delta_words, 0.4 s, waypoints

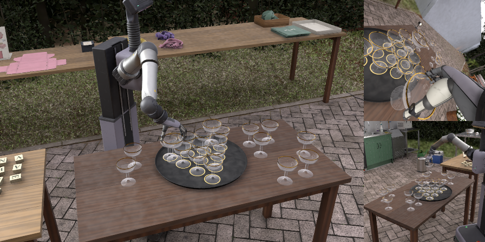R -58 802 1315, 0 100 0, 97 0 25, 81, tips 12 -12 102, 18 80 106, 3 82 106, -11 80 102. Base. Camera 1055, -1 48 88, 100 3 0

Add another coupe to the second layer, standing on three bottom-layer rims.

R right 104 up 11 away 53 tipaway 0 close 15t498526504i499488502m500490500r500492501 B500500500
